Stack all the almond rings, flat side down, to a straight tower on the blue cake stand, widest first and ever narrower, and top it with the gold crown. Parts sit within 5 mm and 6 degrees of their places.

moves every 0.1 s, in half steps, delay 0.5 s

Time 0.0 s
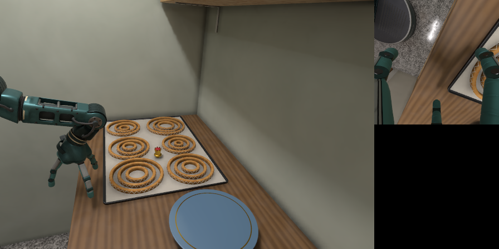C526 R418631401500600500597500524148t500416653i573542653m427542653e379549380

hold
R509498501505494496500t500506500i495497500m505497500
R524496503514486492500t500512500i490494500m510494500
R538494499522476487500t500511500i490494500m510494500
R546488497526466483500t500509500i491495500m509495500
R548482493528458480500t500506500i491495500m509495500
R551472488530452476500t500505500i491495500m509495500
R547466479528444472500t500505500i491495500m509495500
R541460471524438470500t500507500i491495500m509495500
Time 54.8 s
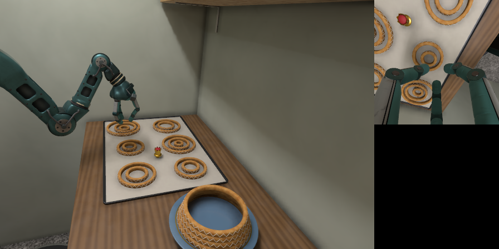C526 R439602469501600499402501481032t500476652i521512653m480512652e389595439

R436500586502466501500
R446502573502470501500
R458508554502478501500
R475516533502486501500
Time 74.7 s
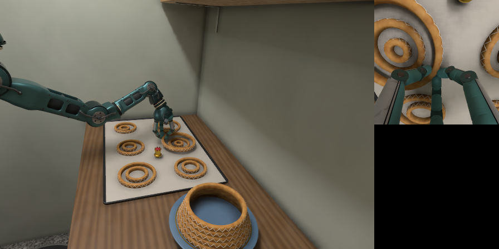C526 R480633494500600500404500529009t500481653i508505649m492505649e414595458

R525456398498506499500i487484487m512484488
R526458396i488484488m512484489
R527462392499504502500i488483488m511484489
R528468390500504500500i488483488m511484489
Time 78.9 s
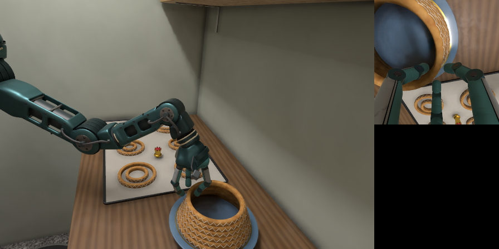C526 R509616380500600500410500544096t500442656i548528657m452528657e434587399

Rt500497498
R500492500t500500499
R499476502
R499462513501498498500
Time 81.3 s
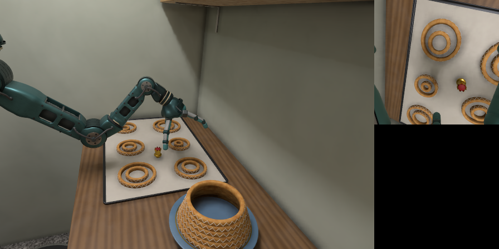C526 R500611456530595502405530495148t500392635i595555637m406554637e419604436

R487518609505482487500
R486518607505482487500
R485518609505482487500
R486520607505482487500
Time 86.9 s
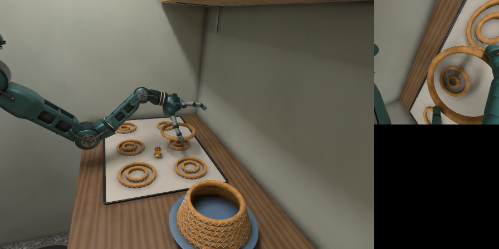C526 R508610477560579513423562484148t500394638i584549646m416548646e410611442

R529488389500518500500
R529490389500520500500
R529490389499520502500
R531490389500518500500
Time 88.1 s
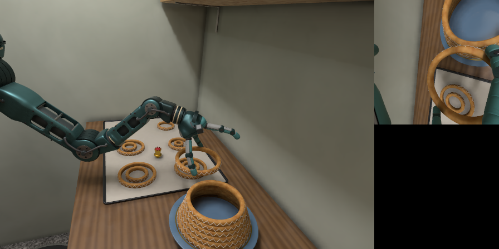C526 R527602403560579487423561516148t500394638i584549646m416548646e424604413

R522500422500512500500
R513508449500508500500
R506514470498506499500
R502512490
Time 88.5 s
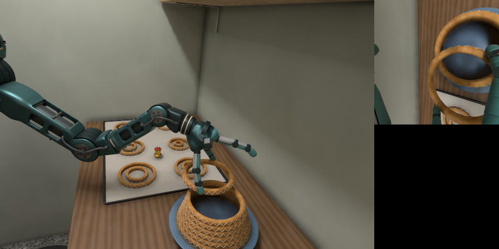C526 R533601380558579479426561527148t500394638i584549646m416548646e429597404

R501504498
hold
hold
R500506500503500499500
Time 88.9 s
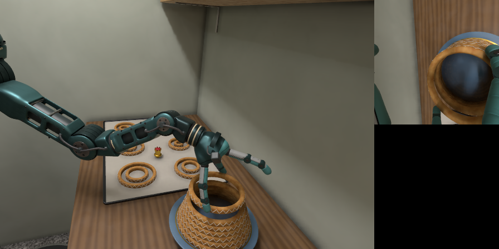C526 R536602368556579476427561531148t500394638i584549646m416548646e431592399

R500512500
R499516502
R499512502
hold
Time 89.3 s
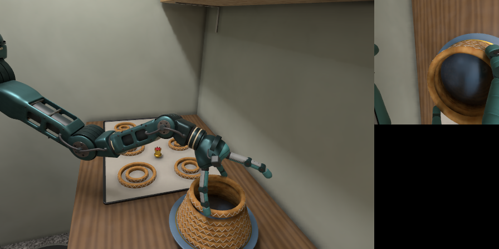C526 R537603367556579475428562531148t500394638i584549646m416548646e431592399

hold
hold
Ri492495504m508495504
Ri500500501m500500501
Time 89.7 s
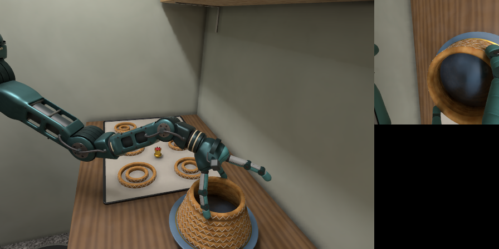C526 R537606368557579476428562532148t500394638i584549646m416548646e430593399

Rt500499499i501500499m499500499
Rt500498498i501501499m499501499
Rt500497497i501501498m499501498
R500498500i502501498m498501498
R498484499i507504494m493504494
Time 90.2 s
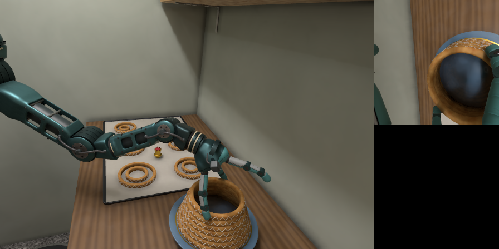C526 R537606368557579476428562532148t500394638i584549645m416549646e430593399

R494468504i507504494m492504494
R478462517501502503500t500500501m495503496
R459470535t500501501i502501498
R439490553502504505500t500503503
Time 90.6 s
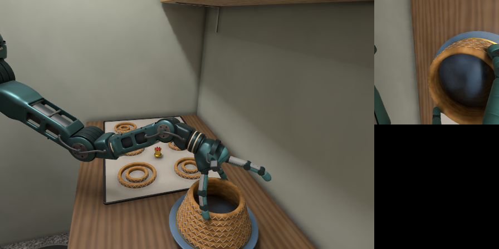C526 R537606368557579476428562532148t500392635i586550644m414550644e430593399

R426508564501506507500
R420520568503506508500
R418524568503506508500
R418526566503506508500
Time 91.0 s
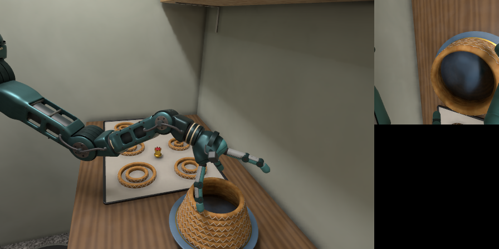C526 R534600370556579476428561533148t500391635i593553639m407553639e430593399

R420528568503506508500
R420530568503504508500
R420534566503502508500
R423538565505502509500
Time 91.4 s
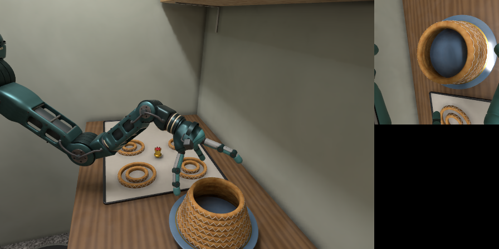C526 R519602382552582475427558536148t500394638i592553639m407553639e424603406

R423542565505502509500
R424544564503502508500
R424546562503502508500
R427544561503500508500
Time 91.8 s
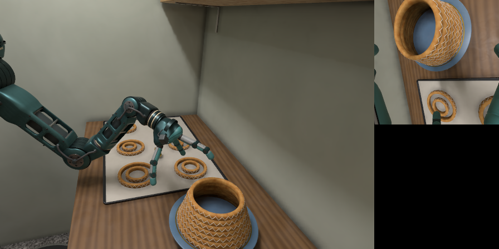C526 R500609398547585475425553540148t500394638i592553639m407553639e413615416

R430544560503500508500
R442540550
R453536539502500505500
R470532526
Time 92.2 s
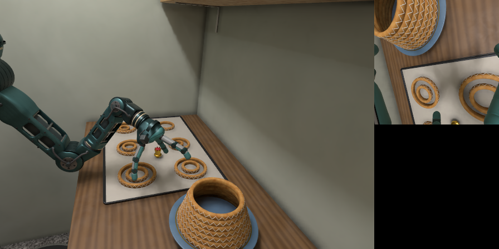C526 R484617411543588477423548542148t500394638i592553639m407553639e401623422

R484528513
R494518504
R499506502
hold
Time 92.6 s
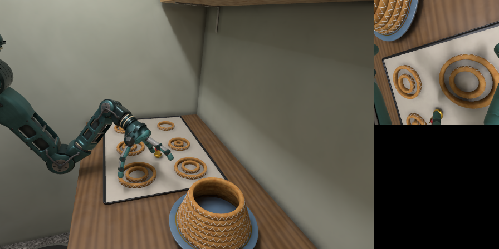C526 R471626422539589479422545543148t500394638i592553639m407553639e390628425

hold
R503512499t500503502i497498501m502499501
R503522499t500505504i495497503m504497502
R503530499m504497503
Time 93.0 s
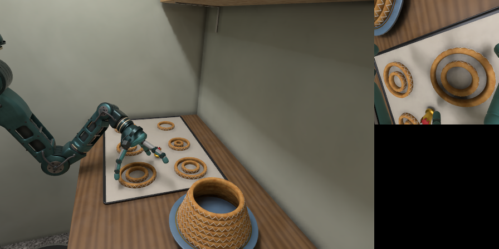C526 R469630423539590479421544543148t500394638i592553639m407553639e387629425

R502528501t500499500i499499501m501500500
R500524500t500506503i490494506m508495505
R500518500t500502502i499500501m501499501
Rt500507503i493496504m507496504
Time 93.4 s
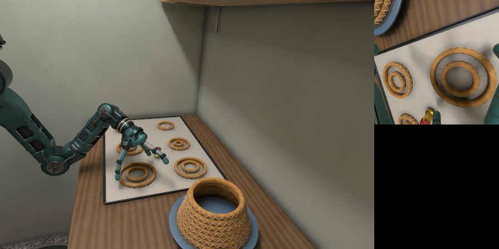C526 R469631423538590479421544543148t500395639i590552640m408553639e387630424

Rt500499500i504502498m498501499
Rt500498499
hold
Ri494497505m506497505
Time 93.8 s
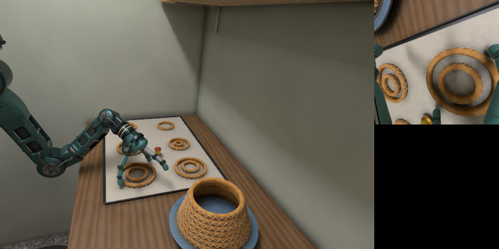C526 R469637423539590479421544543148t500401643i583548644m415549643e383631423

Ri483490508m517490508
Ri483490508m517490508
Ri484491506m516491507
Ri483490506m517490506
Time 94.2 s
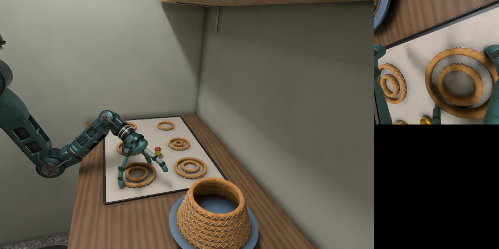C526 R469637423539590479421544543148t500401643i585549643m414550643e383631423

hold
hold
Rm516491506
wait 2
R500482500
R503462497
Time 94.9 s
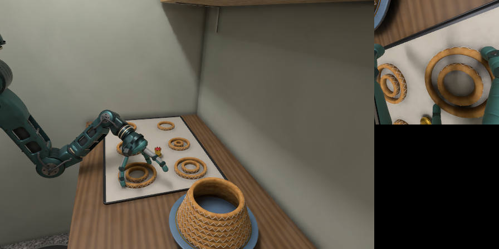C526 R469637423539590479421544543148t500400642i579545647m421546647e383631423

R516442487
R530432474
R547430459500502500500
R561432447
R570432442500504500500
R570432440
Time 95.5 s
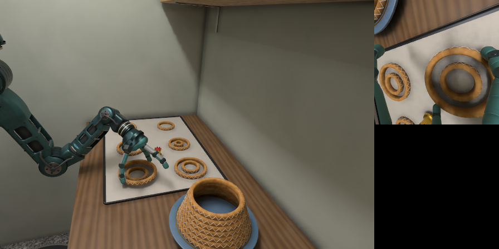C526 R471630422539590479421544543148t500400642i579545647m421545647e388629424

R570436440500502500500
R571442439500502500500
R576446436
R580452434
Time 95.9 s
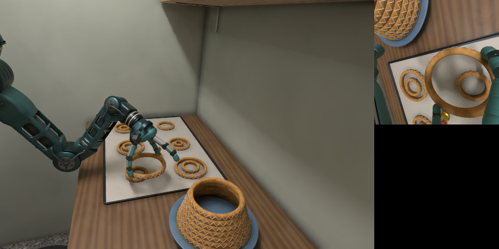C526 R482616412538590478422544544148t500400642i579545647m421545647e404621423

R580462432
R581472430
R583484431501498498500
R586494429
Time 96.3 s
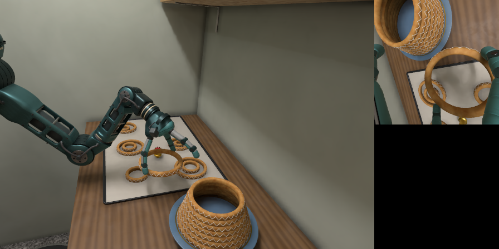C526 R495605401537590478422543546148t500400642i579545647m421545647e416612419

R585502431499496497500
R582504432
R570508440
R559510453501498498500
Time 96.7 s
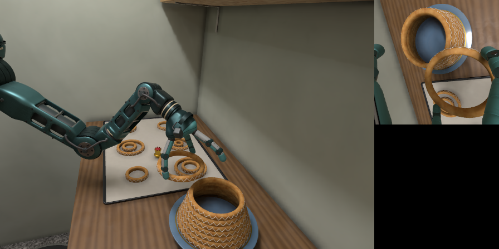C526 R515598385537590478422543545148t500400642i579545647m421545647e430596408

R540516471
R521520485
R508516497
hold
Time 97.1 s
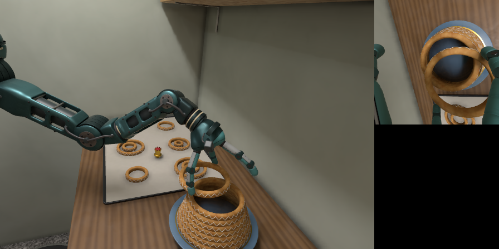C526 R531599371537590479421543544148t500400642i579545647m421545647e436581400

R502500501
hold
hold
R497506501
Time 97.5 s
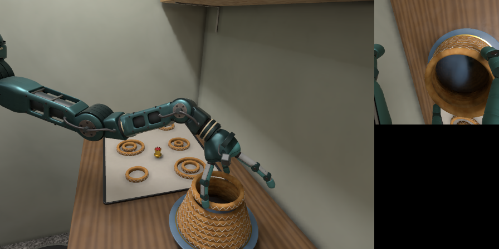C526 R537602366537590479421543544148t500400642i579545647m421545647e438574398

R497514501
R497516501
R500510500
hold
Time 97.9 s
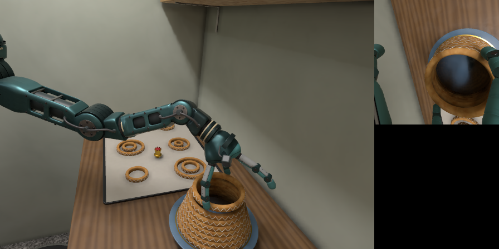C526 R537602366538590479421543544148t500400642i579545647m421545647e438574398

hold
hold
R499500502i492495504m508495504
Ri500500501m500500501
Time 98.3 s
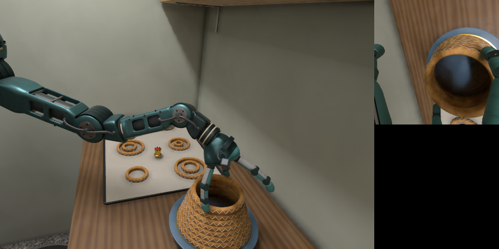C526 R537605366538590479421543544148t500400642i579545647m421545647e438576398

Rt500499499i501501499m499500499
Rt500498498i501501498m499501498
Rt500497498i501501498m499501498
R498498499t500498499
R498482499
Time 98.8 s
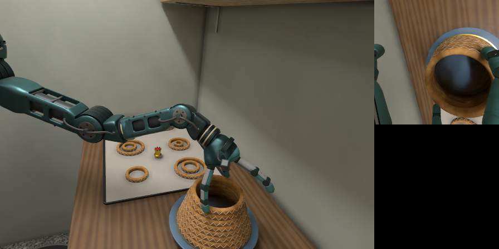C526 R537605367538590479421543544148t500400642i579546647m420546647e438576398

R498466506t500501501i503502498m497502498
R496454526501506498500t500502502i504503498m496502498
R489458552500512500500i505503498m496503498
R484474580500518500500t500502501i503502498m497502498
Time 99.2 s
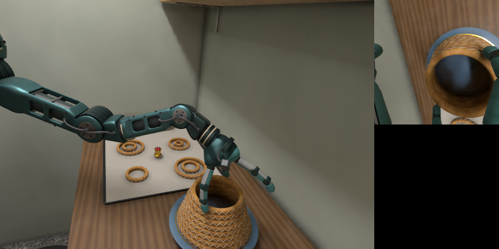C526 R537605367538590479421543544148t500397640i581547645m419547645e438576398

R481496598500518500500
R478518606500514500500
R477532603
R477542597499500502500
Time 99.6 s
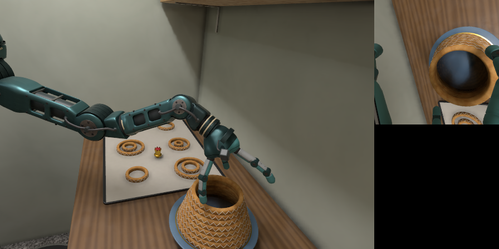C526 R536597371538590478423544547148t500398642i585549643m415549643e439575401

R480546596499494502500i501500500m499500500
R481550594500490500500
R479554593500490500500
R479556591500490500500
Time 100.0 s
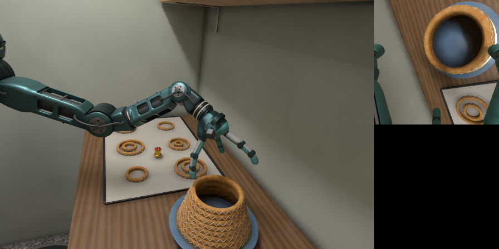C526 R531599392536590474428544554148t500400642i586550642m414550642e437581415

R480556589500488500500
R481556587500486500500
R482554586500488500500
R485548574500490500500
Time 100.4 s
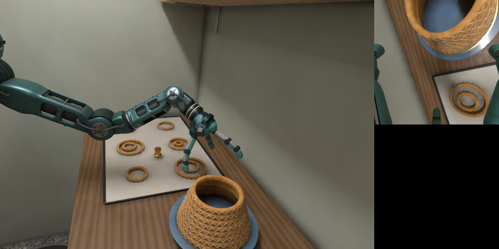C526 R527610412537590476425544550148t500400642i587550642m413550642e432590425

R487542557502492501500
R492536536
R497528518500498500500
R499518508500498500500
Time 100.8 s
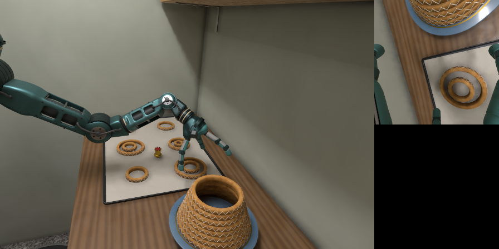C526 R524620428539590479422544544148t500400642i587550642m413550642e428596431

hold
hold
hold
R503510499t500505504i495497504m504497504
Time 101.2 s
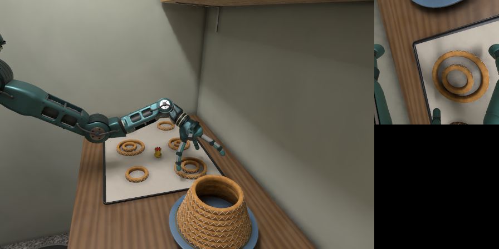C526 R521628438539590481420544541148t500400642i587550642m413550642e424599435

R504522500
R503528499t500505504m505497504
R502528501t500506503i492495505m509495505
R500526500t500501501i499499501m501499501
R500518500
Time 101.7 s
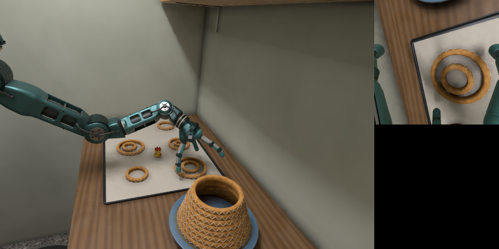C526 R521630439540590481420544540148t500401643i586550643m414550643e423600436

hold
hold
hold
Ri487493505m513493505
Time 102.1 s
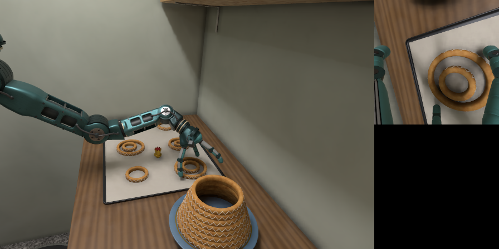C526 R522636439540590481420544540148t500407647i579546648m421546648e423600436

Ri484491507m515491507
Ri485491506m514492506
Ri483490505m517490505
Rm517490505
Ri484491505
